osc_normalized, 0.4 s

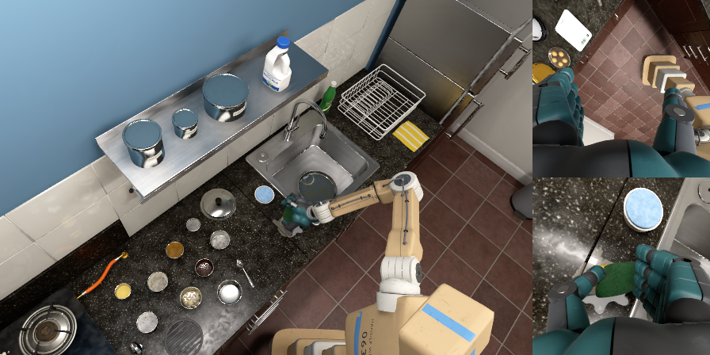R 263 -647 49, 38 -35 -86, -35 -91 21, 55, tips 0 -46 181, 43 35 184, 14 35 184, -14 35 184, -43 35 184. L 375 613 660, 0 0 -100, 0 -100 0, 156, tips 0 97 180, 43 -93 183, 14 -93 183, -14 -93 183, -43 -93 183. Camera 553 102 1616, -10 -51 -85, -99 -1 12

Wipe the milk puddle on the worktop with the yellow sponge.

[-0.222, -0.096, -0.006, 0.000, 0.000, 0.000, 0.49, 0.000, 0.000, 0.000, 0.000, 0.000, 0.000, 0.000, 0.000, 0.000, 0.000, 0.000, 0.000, 0.000, 0.000, 0.000, 0.002, -0.006, 0.002, 0.000, 0.000, 0.000, -1.00, 0.000, 0.000, 0.000, 0.000, 0.000, 0.000, 0.000, 0.000, 0.000, 0.000, 0.000, 0.000, 0.000, 0.000, 0.000]
